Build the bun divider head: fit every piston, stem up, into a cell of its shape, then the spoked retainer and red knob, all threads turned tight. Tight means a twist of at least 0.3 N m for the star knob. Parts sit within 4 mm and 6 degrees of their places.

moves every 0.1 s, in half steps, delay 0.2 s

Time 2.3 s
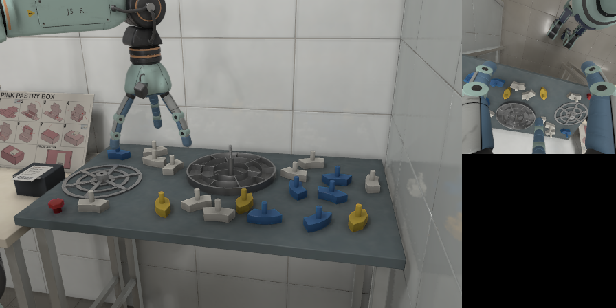C522 R454571458500600500411500545142t500418647i571541647m429541647e383518410

hold
B502499501
B506495503
B512490505
B518486507
B525482510
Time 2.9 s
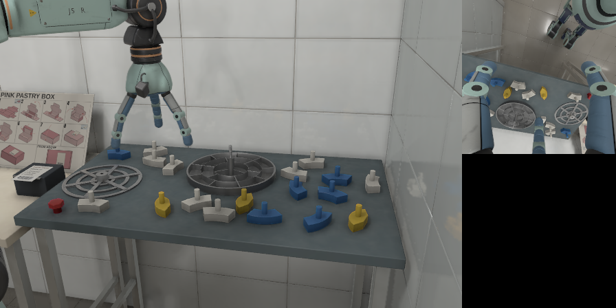C522 R456571460500600501410500544142t500418647i571541647m429541647e386518411

B530478513
B535474515
B539470517
B543467518
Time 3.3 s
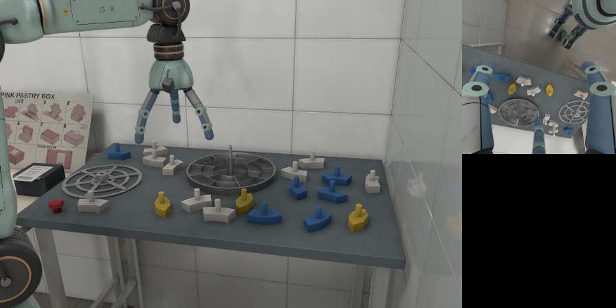C522 R468571469500600501409500541142t500418647i571541647m429541647e399518418

B545466519
B547465520
B549464521
B549463521
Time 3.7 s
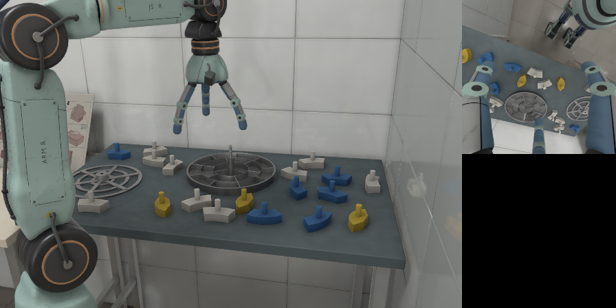C522 R486571485500600501406500535142t500418647i571541647m429541647e420518430

B548464520
B547465519
B545467519
B542468518
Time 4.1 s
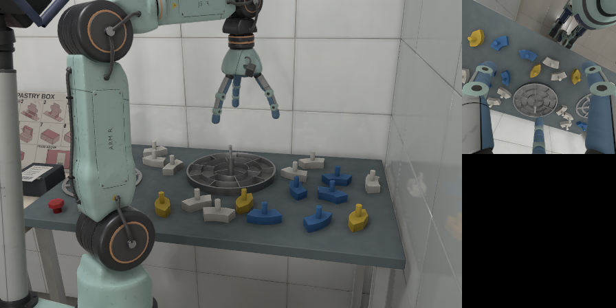C522 R505571503500600500404500530142t500418647i571541647m429541647e442518444

B539471517
B535474515
B530478513
B524481510
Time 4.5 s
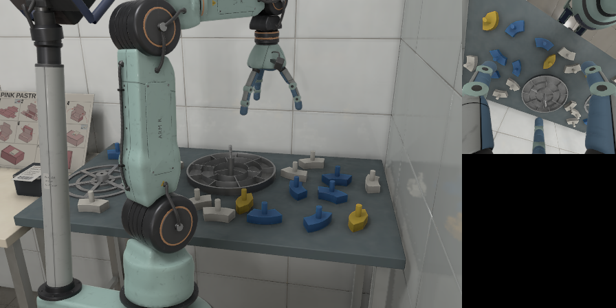C522 R519571519500600500403500525142t500418647i571541647m429541647e459518456

B518485508
B513490506
B507495503
hold
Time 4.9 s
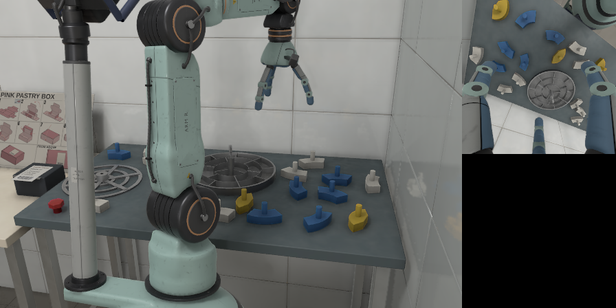C522 R526571527500600500402500522142t500418647i571541647m429541647e468518463

hold
hold
hold
hold
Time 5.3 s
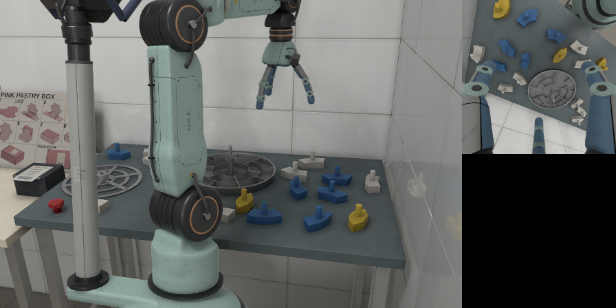C522 R525571527500600501402500522142t500418647i571541647m429541647e468518463

R508508493500502500500t500512500i490494500m510494500
R519516486500504500500
R533526476500514500500t500510499i491495499m509495499
R543534469500524500500t500507499i491495499m509495499
